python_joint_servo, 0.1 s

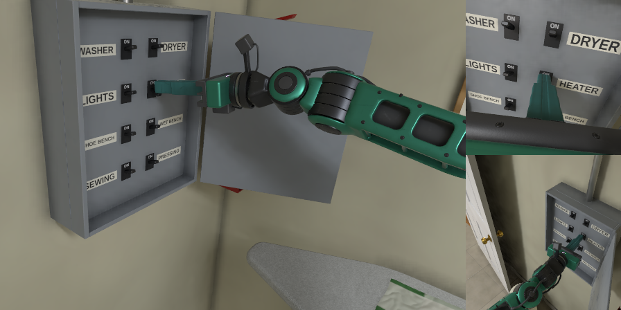R joints -82 -30 -86 93 -6 13 149, 941 -285 1346, 98 15 -17, 15 -99 0, 0. Camera 424 276 1526, 47 -80 -39, -83 -54 11
arm.servo_j([-1.423, -0.526, -1.497, 1.630, -0.105, 0.220, 2.608])
arm.gripper.move(0.000)

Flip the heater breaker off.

arm.servo_j([-1.347, -0.514, -1.467, 1.684, -0.140, 0.211, 2.619])
